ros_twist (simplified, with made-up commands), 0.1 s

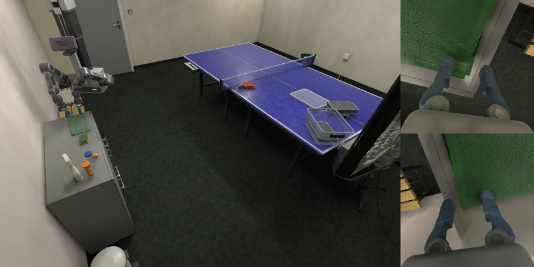R 300 -146 41, -2 16 -99, 84 54 7, 39. L 243 -56 41, 13 -8 -99, -84 -54 -7, 39. Base. Camera 1951 1124 1227, -76 1 -65, 0 100 1

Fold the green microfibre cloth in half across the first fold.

right_twist: {linear: {x: 0.003, y: 0.003, z: -0.056}, angular: {x: 0.00, y: 0.03, z: -0.01}}
right_gripper: {position: 0.030}
left_twist: {linear: {x: 0.003, y: 0.000, z: -0.063}, angular: {x: -0.08, y: 0.03, z: -0.02}}
left_gripper: {position: 0.031}
cmd_vel: {linear: {x: 0.000, y: 0.000}, angular: {z: 0.00}}
